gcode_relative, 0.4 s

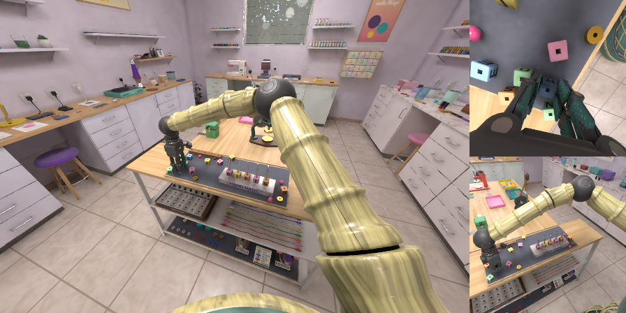R 829 135 48, -1 0 -100, -91 41 1, 33. Base. Head -12 36. Camera 136 -18 578, 79 -17 -59, -21 -98 0

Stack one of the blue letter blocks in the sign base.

G91 G1 X0.1 Y0.0 Z-3.8
